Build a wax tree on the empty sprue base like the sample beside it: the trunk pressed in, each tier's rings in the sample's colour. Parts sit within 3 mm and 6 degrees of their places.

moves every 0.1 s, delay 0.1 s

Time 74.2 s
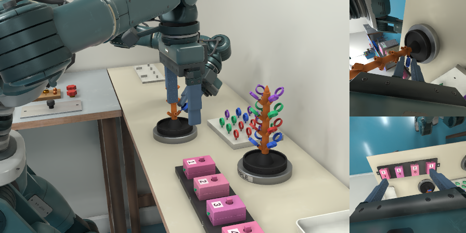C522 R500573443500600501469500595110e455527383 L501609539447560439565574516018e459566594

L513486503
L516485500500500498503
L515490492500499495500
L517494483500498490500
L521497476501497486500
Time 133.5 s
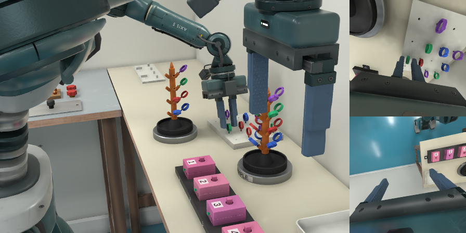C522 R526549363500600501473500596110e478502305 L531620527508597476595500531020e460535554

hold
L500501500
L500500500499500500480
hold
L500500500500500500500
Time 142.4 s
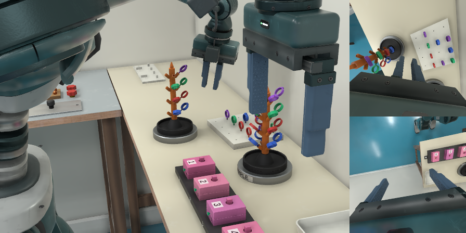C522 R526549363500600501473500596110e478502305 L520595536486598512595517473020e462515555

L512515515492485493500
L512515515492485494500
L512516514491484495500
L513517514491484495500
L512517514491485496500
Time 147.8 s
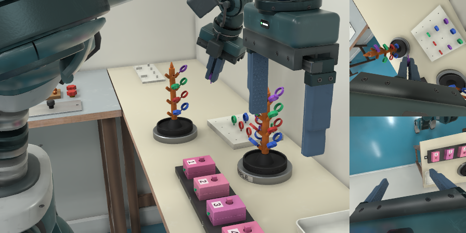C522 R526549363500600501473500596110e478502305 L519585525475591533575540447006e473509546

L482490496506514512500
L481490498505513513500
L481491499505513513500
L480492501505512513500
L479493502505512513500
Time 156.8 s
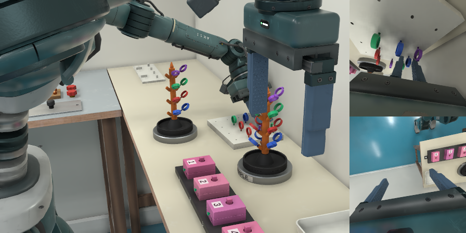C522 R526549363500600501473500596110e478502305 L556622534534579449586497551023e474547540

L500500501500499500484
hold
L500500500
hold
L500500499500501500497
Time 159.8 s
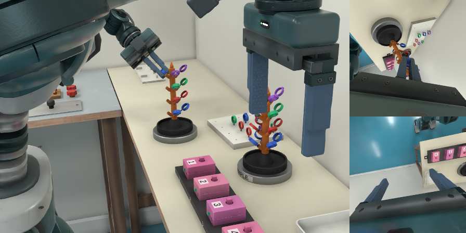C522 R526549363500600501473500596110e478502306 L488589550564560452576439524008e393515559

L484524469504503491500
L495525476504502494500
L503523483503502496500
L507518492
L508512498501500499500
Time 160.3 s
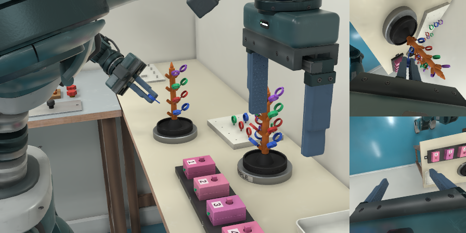C522 R526549363500600501473500596110e478503306 L482601535570554453567428516008e391518558

L505506500
hold
hold
hold
hold
L502502500501500500500
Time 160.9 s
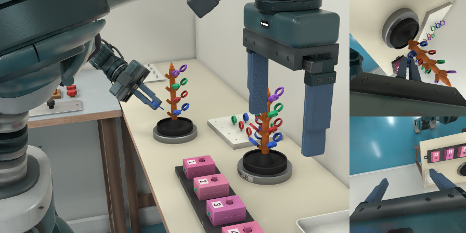C522 R526549363500600501473500596110e478503306 L484605535570554453567427516008e395520560

L504504500502499501500
L505504501
L504503501501499500500
L502502501
hold
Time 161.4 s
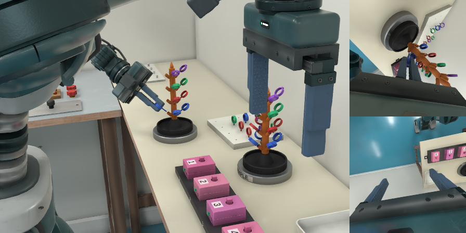C522 R526549363500600501473500596110e478503306 L486606535570555455567427515008e396521560

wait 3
L501501500
L502502500
L503503500
L504504500
L504504501
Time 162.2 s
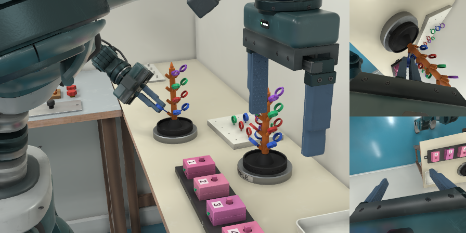C522 R526549363500600501473500596110e478503306 L487607535570555455567427515008e398521561

L504504501
L503503500
L502503500
hold
L501501500
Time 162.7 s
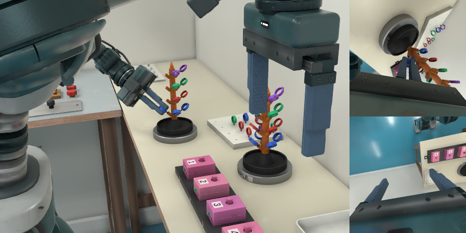C522 R526549363500600501473500596110e478502306 L489609535570555455567427515008e401522562

hold
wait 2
L501501500500499501510
hold
L501501500500500500500
L500500500
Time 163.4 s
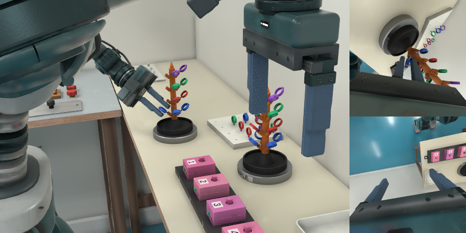C522 R526549363500600501473500596110e478503306 L489609535570556456567427516018e401522562

L498498500
L496495499
L492491498
L487487498e482491495
Re500499500 L484482499500500501503e479486493
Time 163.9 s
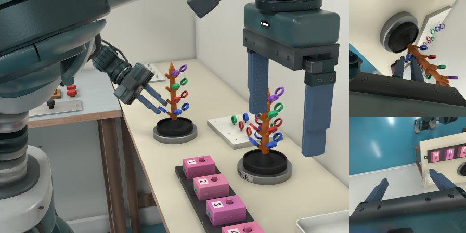C522 R526549363500600501473500596110e478503306 L486606535570555456567427515018e398521561

L483477503500500502500e477482490
L489475512499500504500
L499475523499500507500
L510478530499499510500
L521482534499498512500
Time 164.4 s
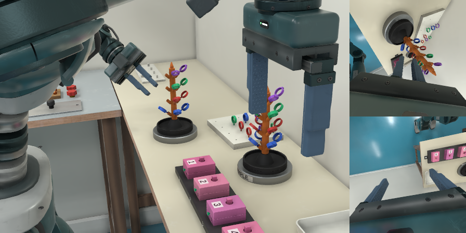C522 R526549363500600501473500596110e478502306 L481594542566561456573433516021e389512557

L531487533499498514500
L539493529499498515500
L544499521499497516500
L546504512500497516500
L546510502501496516500e551535506
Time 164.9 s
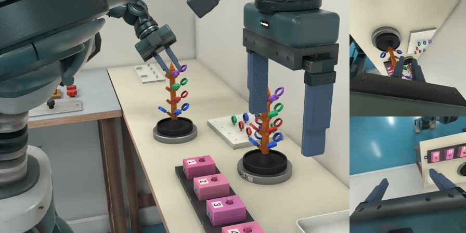C522 R526549363500600500473500596110e478502306 L500590557548576456588456520021e404518563

L546514493502496516500
L543517484502497515500
L539520477502497513500
L535521473502496512500
L532521470503496511500
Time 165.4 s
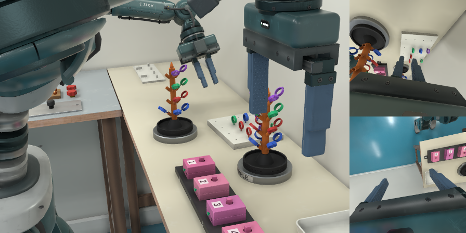C522 R526549363500600501473500596110e478502305 L523599551528587460595482526021e433535563

L528522468503497510500
L524521468502498508500
L518519472501498507500
L513517477501498505500
L509514482501499503500
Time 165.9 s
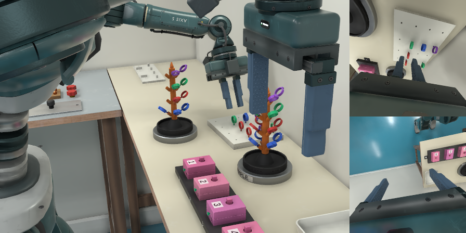C522 R526549363500600500473500596110e478502305 L537610535514592463595498530021e455542555

L505511489501499502500
L503506494
L501502498500500501500
hold
L500500500
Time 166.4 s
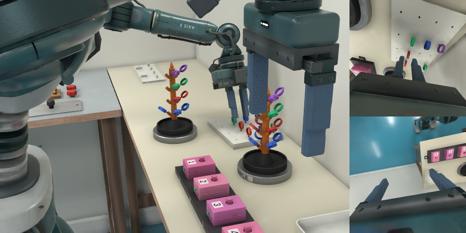C522 R526549363500600500473500596110e478502306 L539614531511593464595500531021e460544551

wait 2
L500507499
L501513498
L501515497
L501514498
L501510498
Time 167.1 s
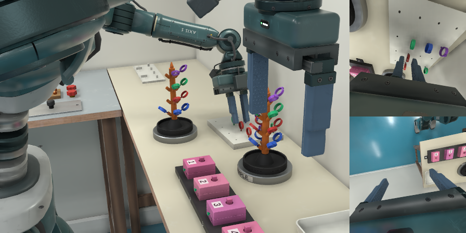C522 R526549363500600501473500596110e478502305 L539619530511593464595501531021e461546550

L500506499
L500503500
hold
hold
L500500500501500500479
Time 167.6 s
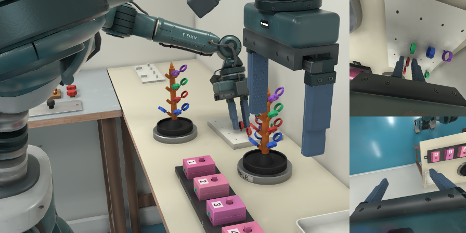C522 R526549363500600501473500596110e478502305 L540622529511593464595500531021e462548548

hold
L500499500500500500500
hold
hold
L500496500
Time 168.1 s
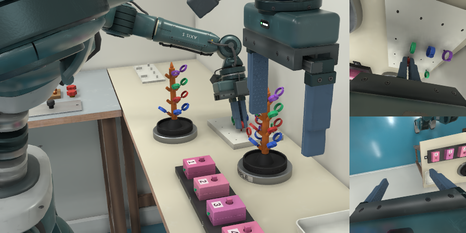C522 R526549363500600501473500596110e478502305 L540622529511593465595500531006e462548549

L500491500
L500484500
L499478501
L496470506500501498500
L493464514500501497500
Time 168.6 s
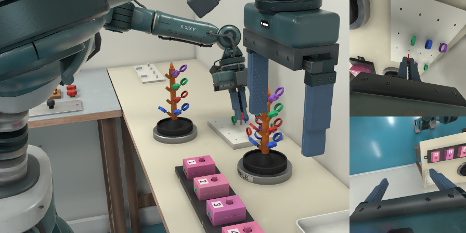C522 R526549363500600501473500596110e478502306 L539614530512593465595500531006e461545551

L487463523500501495500
L481465531500501493500
L475470534500501491500
L472474534501501490500
L467478532501501489500
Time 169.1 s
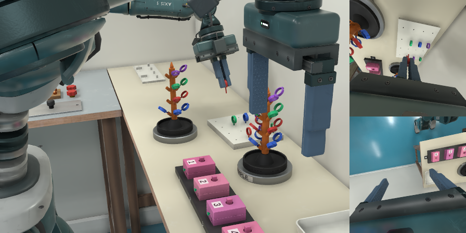C522 R526549363500600501473500596110e478502306 L529595544523591466595487529006e445536560

L464480530501502488500
L460482525502502487500
L456485518502501486500
L453488509503501485500
L452491500504501484500
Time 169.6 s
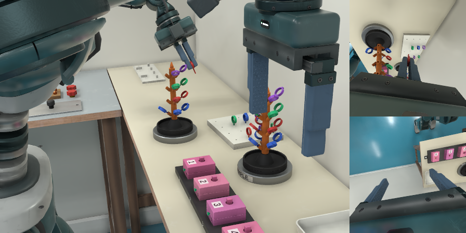C522 R526549363500600501473499596110e478502306 L507585557544584469589462525006e413524565

L453496490504501484500e444464482
L456500481504501485500e451473479
L462505471504501486500e459482479
L469510466504501487500
L481516466504501489500
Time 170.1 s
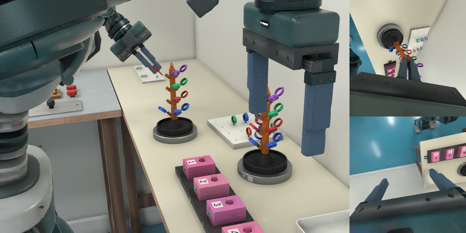C522 R526549363500600501473500596110e478502306 L484585546566571475575437519006e385507554

L493520470504500491500
L504521480502500494500
L511520491501501497500
L512516499
L509511501
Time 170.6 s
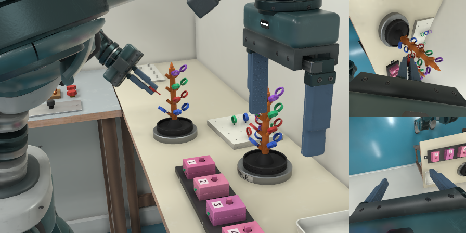C522 R526549363500600501473500596110e478502306 L484595535574563478567427515006e384512554

L505506501
L503503501
hold
hold
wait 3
L502501501501499500500
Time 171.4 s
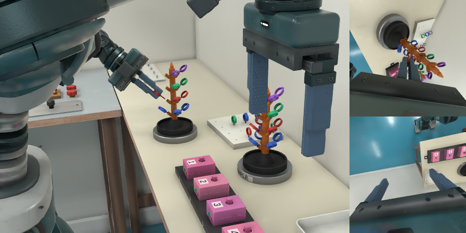C522 R526549363500600501473500596110e478502306 L486597535574563478567427515006e388514557

L504503501
L505504500
L504504501
L503504501
L504504501
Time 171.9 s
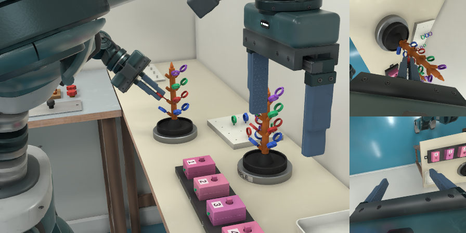C522 R526549363500600501473500596110e478502306 L488599536574564479567427515006e391514558

L504503501
L502503500
L501501500
hold
hold
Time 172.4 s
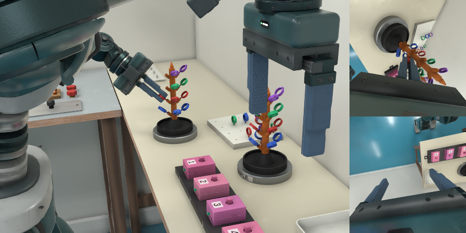C522 R526549363500600501473500596110e478502306 L489600536574564479567427515006e393516559

hold
hold
L500501500500500500510
hold
hold
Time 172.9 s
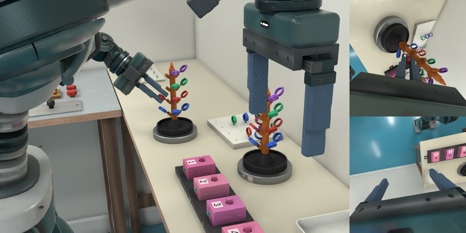C522 R526549363500600501473500596110e478502306 L489600536574564479567427515015e393516559

L500500500
L499498500
L496496499
L491491498
L486486497
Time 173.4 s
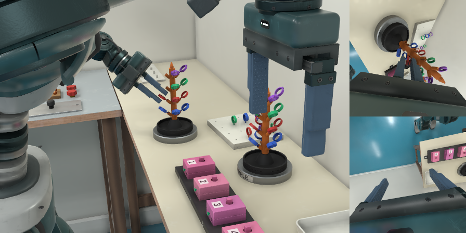C522 R526549363500600501473500596110e478502306 L488599536574564479567427515016e392515559

L484482499499500500507
L485478504498499501500
L492477513496499503500
L503479524494500504500
L517483532491499505500e505507504
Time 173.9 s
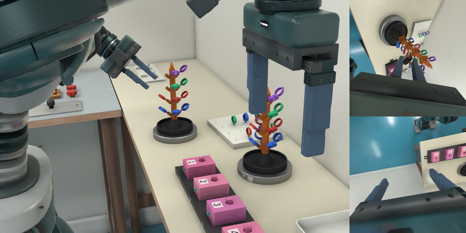C522 R526549363500600501473500596110e478502306 L481588539573565477569430519023e381508552

L528487535490499507500e519513513
L537492533489499508500
L543497528489498508500
L547501520489498509500
L549505513489498509500
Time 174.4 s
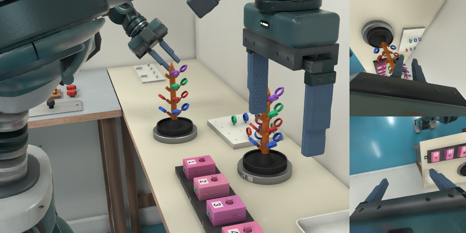C522 R526549363500600501473500596110e478502305 L499583557564568465576445534023e394515559

L551508505489497509500
L551510496490497510500
L549512488491498510500
L546515482492498509500
L544517477492498509500
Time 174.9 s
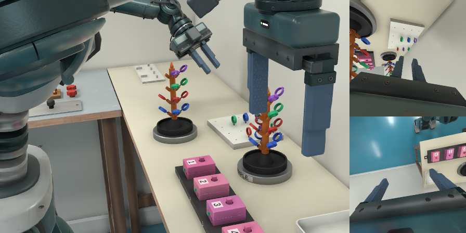C522 R526549363500600501473500596110e478502305 L526589556553570453583468546023e424528565

L541518472493498508500e550512488
L538520468494498508500
L535521466495498507500
L531524465495498506500
L526526466496498506500
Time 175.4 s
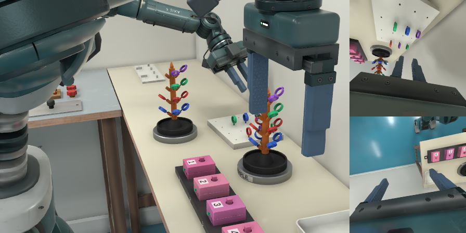C522 R526549363500600501473500596110e478502306 L548600540545571445585487552023e452535558

L521526470497499505500
L517523476498499503500
L511520483
L507516490499500501500
L503510495
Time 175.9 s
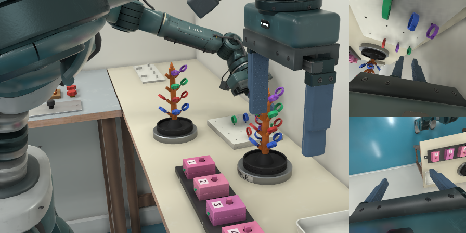C522 R526549363500600500473500596110e478502306 L558613527541571442584495554023e467544547

L501504498
hold
L500500500
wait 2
L502506498
L504512496
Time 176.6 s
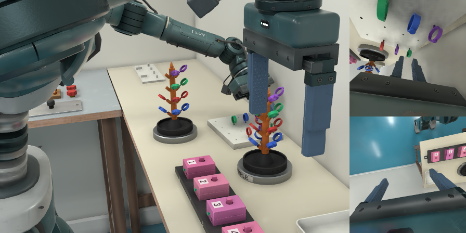C522 R526549363500600501473500596110e478502306 L558615526540571442584496554023e469545545

L504514495
L503513496
L502510497
L502506498
hold
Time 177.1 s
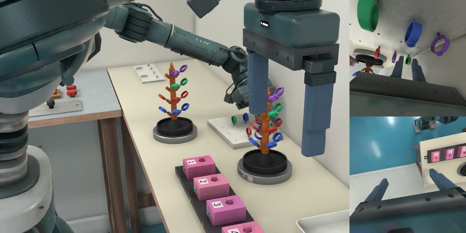C522 R526549363500600501473500596110e478502306 L560621524540571442584496554023e472549540

hold
L500500501500500500477
hold
hold
hold
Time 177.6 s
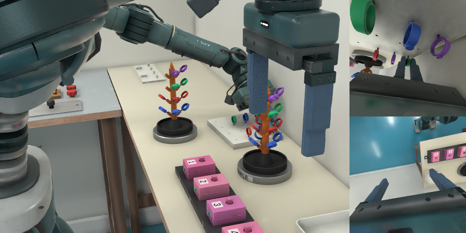C522 R526549363500600501473500596110e478502306 L560622524540571442584496553009e473550539

L500499500
L500496500
L500491499
L500484500
L499477500
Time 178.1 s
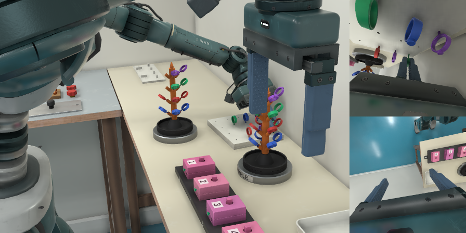C522 R526549363500600501473500596110e478502306 L560620524540571442584496553007e472549540

L493469501500501498500
L485462501500503496500
L477458502501503495500
L471457502501504494500
L467459503501504493500
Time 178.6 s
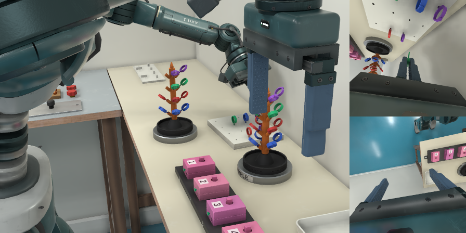C522 R526549363500600501473500596110e478502306 L555602524542569442585491551007e461538553

L464461503501504492500
L461464503502505492500
L460465503502505491500
L458468503502505491500
L456471504503505491500
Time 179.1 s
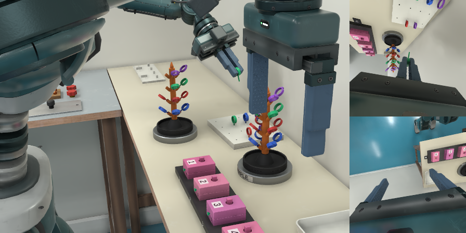C522 R526549363500600501473499596110e478502306 L535581525549565442586475544007e435528564

L454475505503506490500
L453479505503506489500
L451483505504505489500
L449488506504505488500
L449496507504506487500e445487484
